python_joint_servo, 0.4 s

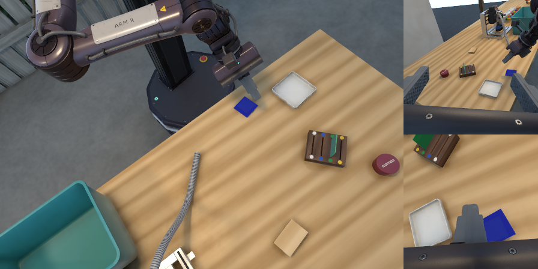R joints 74 39 -80 106 -68 -45 -12, 576 -101 86, 63 4 -78, -31 -90 -30, 0. L joints -8 74 27 108 -47 40 -130, 512 286 324, 49 -85 -21, -86 -43 -28, 110. Torso joints 712. Camera 809 -380 682, -38 16 -91, 67 73 -15
right.servo_j([1.283, 0.673, -1.398, 1.843, -1.193, -0.794, -0.204])
right.gripper.move(0.000)
left.servo_j([-0.143, 1.286, 0.475, 1.891, -0.825, 0.699, -2.273])
left.gripper.move(0.110)
torso.move(0.712)

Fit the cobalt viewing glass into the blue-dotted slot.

right.servo_j([1.291, 0.745, -1.475, 1.982, -1.186, -0.812, -0.451])
right.gripper.move(0.040)
left.servo_j([-0.143, 1.287, 0.474, 1.890, -0.825, 0.699, -2.273])
